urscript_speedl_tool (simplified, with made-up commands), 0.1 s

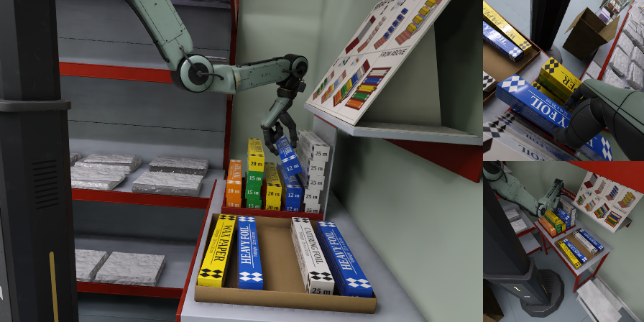R 163 226 1112, 47 88 5, -88 46 3, 23, tips 19 30 148, 20 90 150, 8 55 75, -14 52 68. Base. Camera 1210, 2 25 97, 100 -7 0

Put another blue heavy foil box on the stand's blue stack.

speedl(in_tool([-0.089, 0.007, 0.079, -0.29, 0.18, -0.10]), a=5)
rq_move(238)
set_thumb([0.000, 0.000, 0.000])
set_index([0.000, 0.000, 0.000])
set_middle([0.000, 0.000, 0.000])
set_ring([0.000, 0.000, 0.000])
set_base([0.000, 0.000, 0.00])
